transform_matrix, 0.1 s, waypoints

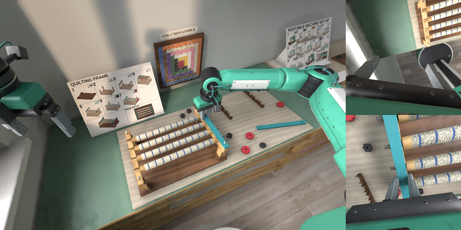R 581 -310 139, 1 -1 -100, 35 94 -1, 20. L 664 196 426, 0 0 -100, -71 -71 0, 110. Base. Camera 296 112 709, 52 -42 -75, -67 -74 -5
right matrix: -0.938 0.346 0.005 0.581 0.346 0.938 -0.010 -0.310 -0.008 -0.007 -1.000 0.139; gripper: 0.020
left matrix: 0.705 -0.709 0.003 0.664 -0.709 -0.705 0.004 0.196 -0.001 -0.005 -1.000 0.426; gripper: 0.110
base: 0.000 0.000 0.000

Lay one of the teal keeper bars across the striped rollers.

right matrix: -0.938 0.346 0.005 0.582 0.346 0.938 -0.009 -0.310 -0.008 -0.007 -1.000 0.136; gripper: 0.035
left matrix: 0.707 -0.707 0.006 0.664 -0.707 -0.707 0.003 0.195 0.002 -0.006 -1.000 0.427
